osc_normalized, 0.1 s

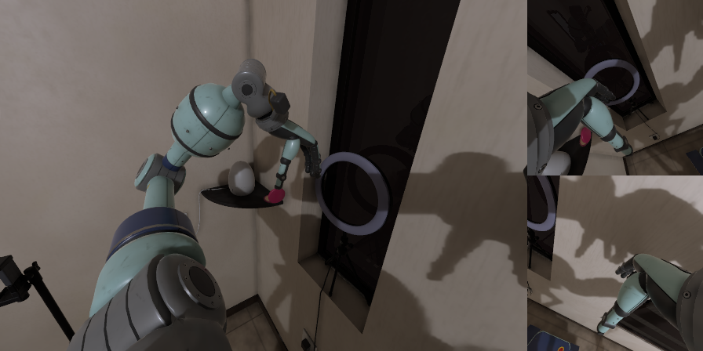R 383 20 195, 0 0 -100, 100 0 0, 96, tips 15 -12 123, 21 106 124, 4 106 125, -13 107 122. L 343 383 237, 2 0 -100, -100 -7 -2, 96, tips 15 9 124, 21 -102 125, 4 -103 125, -12 -103 122. Camera 92 81 392, 44 82 -36, 88 -47 -1

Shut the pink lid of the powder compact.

[0.000, 0.000, 0.000, 0.000, 0.000, 0.000, -1.00, 0.000, 0.000, 0.000, 0.000, 0.000, 0.000, 0.000, 0.000, 0.000, 0.000, 0.000, 0.000, 0.028, 0.110, -0.028, -0.017, -0.021, 0.114, -0.62, 0.001, -0.022, -0.001, 0.000, 0.019, -0.001, 0.000, 0.025, 0.000, 0.000, 0.019, 0.000]
